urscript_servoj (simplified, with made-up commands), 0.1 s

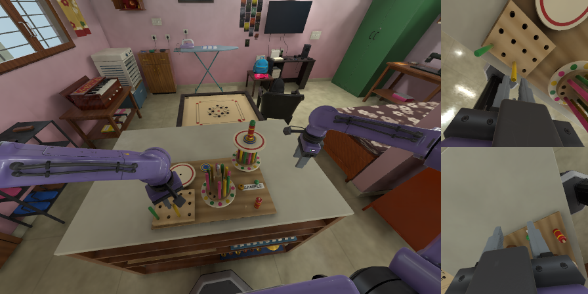R joints 148 61 23 101 -41 -88 157, 486 -398 183, 0 0 -100, -94 34 0, 48. L joints 139 32 44 125 -43 -68 114, 387 123 160, 0 0 -100, 46 -89 0, 21. Torso joints 781. Base. Camera 130 -11 661, 71 -10 -70, -14 -99 0
right: servoj([2.5800, 1.0624, 0.4088, 1.7589, -0.7226, -1.5422, 2.7446])
right: rq_move(126)
left: servoj([2.4182, 0.5622, 0.7666, 2.1903, -0.7531, -1.1882, 1.9935])
left: rq_move(199)
set_torso([0.781])
set_base([0.000, 0.000, 0.0000])

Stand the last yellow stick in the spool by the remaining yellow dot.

right: servoj([2.5791, 1.0616, 0.4088, 1.7598, -0.7240, -1.5408, 2.7454])
left: servoj([2.3718, 0.5347, 0.7287, 2.2029, -0.8425, -1.1029, 2.0313])
set_base([0.000, 0.000, -0.0006])
